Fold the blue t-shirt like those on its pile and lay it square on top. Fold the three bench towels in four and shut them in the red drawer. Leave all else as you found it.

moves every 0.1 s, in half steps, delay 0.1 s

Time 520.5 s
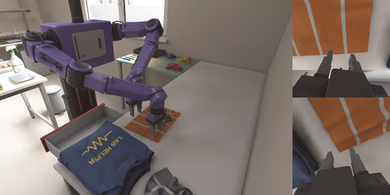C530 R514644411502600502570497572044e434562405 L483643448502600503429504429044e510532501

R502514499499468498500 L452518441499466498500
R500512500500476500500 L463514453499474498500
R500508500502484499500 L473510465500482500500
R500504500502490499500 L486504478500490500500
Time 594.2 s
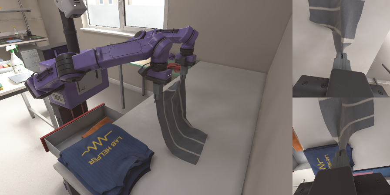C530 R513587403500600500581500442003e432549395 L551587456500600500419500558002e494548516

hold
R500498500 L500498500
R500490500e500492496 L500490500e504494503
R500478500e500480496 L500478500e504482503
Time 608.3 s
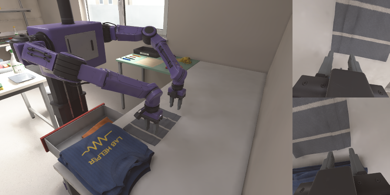C530 R508639408500600500582500442040e436546385 L546639462500600499419501558040e506543524

R503514521499500498493e506512511 L481516490500500500493
R506526536e512524521 L467528482499500498500
R508536548496500497491 L457536476498500496491
R510542556496500497500 L449540473
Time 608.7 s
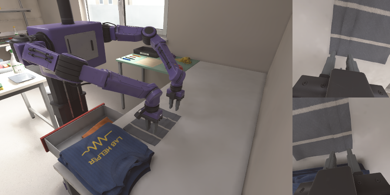C530 R509643413501600500581499442021e437549388 L541643459501600499419502558021e506544522

R510544556495500496492 L450544475497500495492e497514486
R508540544497500495500 L459542479e496518489
R506538531497500495500 L472538483495500496500
R501534515 L485532490
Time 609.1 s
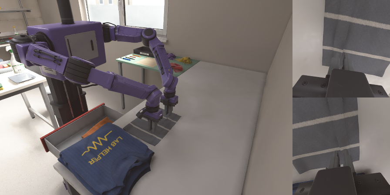C530 R510649421503600497581496442013e440554395 L534649455504600498419504558013e505547519

R501530506 L493530495
R500524500499500498500 L499524498
R500518500 L500520500
R500512500 L501512502
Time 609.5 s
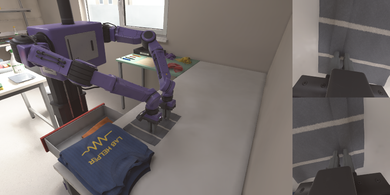C530 R510655423505600497581494442013e441557397 L533655454504600497419505558013e505549518

R500508500 L501506502
R500504500
L500502500
hold
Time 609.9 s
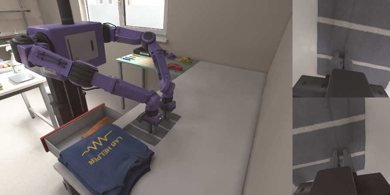C530 R510656423505600497581494442013e441557398 L533656454504600496419506558013e504550518

hold
hold
R502502499502500504504 L502502499503500501504
R503504496503500505512 L504502498504500503512
R506504494 L504504495503500505500
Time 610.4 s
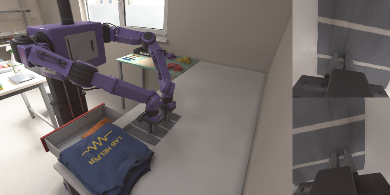C530 R510656423503600497581496442025e441558399 L533656454504600498419504558025e504550517

R508502493502500504507 L506504494502500504507
R509502495 L508502493
R509502495501500502507 L510502492501500502508
R511502494 L510502492
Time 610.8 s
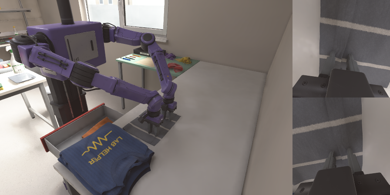C530 R512656422502600498582498442039e441560400 L534656454502600499419502558040e504552515

R510502492501500502508 L510502492501500502507
R510502492 L510502492
R508502493500500500507 L510502492500500500507
R509502495 L510502492
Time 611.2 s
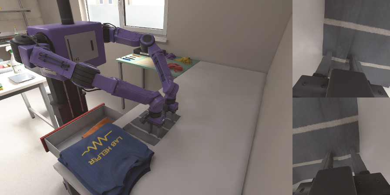C530 R513656420501600499582499442055e441561402 L536656452501600499419501558054e503553513

R511502494500500500507 L511502494500500500507
R510502492 L511502494
R510502492500500500507 L510502492500500500507
R510502492 L510502492
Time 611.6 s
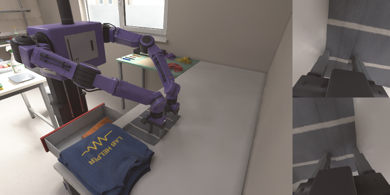C530 R515656419500600499582499442069e442562404 L537656451500600500419501558069e502555512

R511502494500500500507 L508502493500500500507
R509502495 L511502494
R509502495 L508502493
R506502494 L506502494
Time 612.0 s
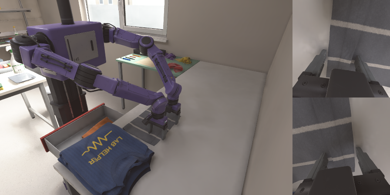C530 R516656419500600499582500442076e442564406 L539656450500600500419500558076e501556510

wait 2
L502502499
hold
R502500499 L502500499
R502494499 L502494499
R499486498500500500496 L501486502500500500496
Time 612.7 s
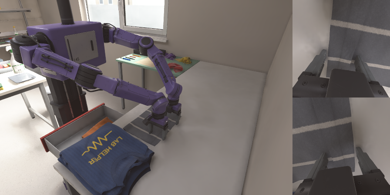C530 R516656418500600499582499442076e442564407 L539656450500600500419500558076e501556510

R496474500 L500474504
R489464501500500500494 L496464509500500500494
R479462503 L490462519
R467464507500500500493e487460443 L483464532500500500493e515462549
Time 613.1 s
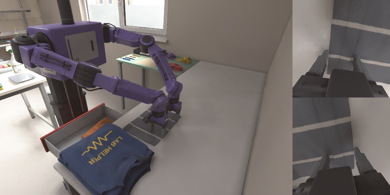C530 R516651418500600499582499442066e442558401 L539651451500600500419500558066e503551513

R446468514 L469468551e519456567
R425472521500500500493 L456472570500500500493e518448582
R406476529 L444476585
R398482531500500500496 L437482592499500498496
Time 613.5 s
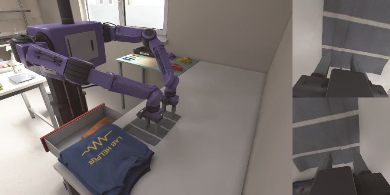C530 R506646421501600499582499442052e438548389 L533646460501600500419501558052e506542526

R404490532e476458456 L435490586e501462589
R412498530500500500496e479472466 L439498577500500500496
R421506530 L445506569500500500500
R427512529500500500500 L450512562
